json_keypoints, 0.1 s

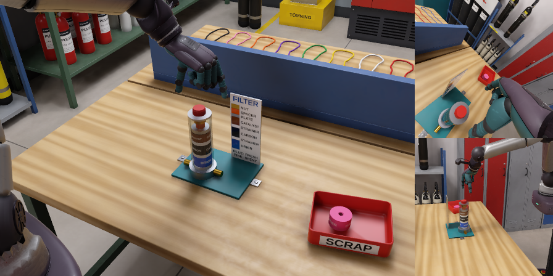R 589 84 268, 1 1 -100, 42 -91 0, 65, tips 15 -8 124, 15 101 125, 6 43 74, -10 40 66, -21 39 59. Base. Camera -23 -532 762, 58 57 -59, 68 -73 -5
{"arm": {"points": [588.0, 83.3, 388.5, 570.9, 122.4, 268.6, 606.6, 45.4, 268.4], "thumb": [15.2, -7.5, 124.1], "index": [15.1, 101.3, 125.0], "middle": [6.1, 43.5, 74.0], "ring": [-9.8, 40.2, 65.9], "little": [-21.4, 38.8, 59.4]}, "base": [0.0, 0.0, 0.000]}

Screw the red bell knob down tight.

{"arm": {"points": [578.6, 71.5, 406.4, 545.5, 96.1, 286.0, 614.4, 46.8, 286.8], "thumb": [15.3, -7.4, 124.2], "index": [15.2, 100.4, 125.1], "middle": [5.7, 43.5, 73.8], "ring": [-9.9, 40.1, 65.8], "little": [-21.2, 38.9, 58.9]}, "base": [-0.1, 0.0, 0.000]}
